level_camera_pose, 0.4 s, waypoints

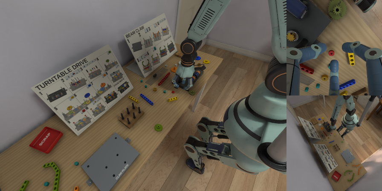R 188 565 549, 0 100 0, -48 0 -88, 34, tips 0 -25 146, 22 12 146, -22 13 146. Base. Camera 1355, -5 76 65, 100 6 0
R547641387500600500452500412034t500500500i500500500m500500500 B500500500

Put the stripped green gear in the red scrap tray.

B457500503
